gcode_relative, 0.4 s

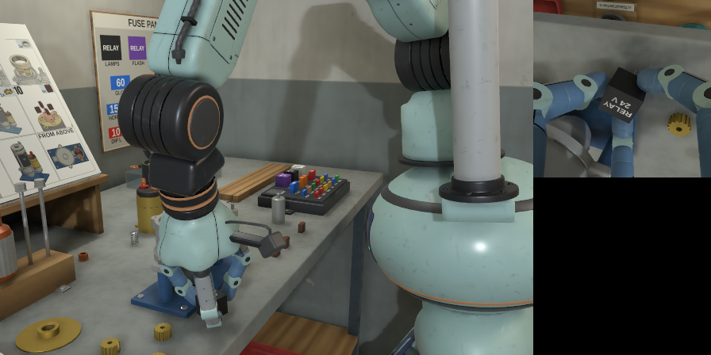R 184 377 34, 5 -34 -94, 49 83 -27, 28, tips 0 -19 146, 20 11 146, -21 12 146. Base. Camera -97 827 329, 41 -88 -26, -91 -42 0

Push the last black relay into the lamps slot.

G91 G1 X0.3 Y-2.1 Z70.8 A0.1 B0.0 C0.3 S13.2
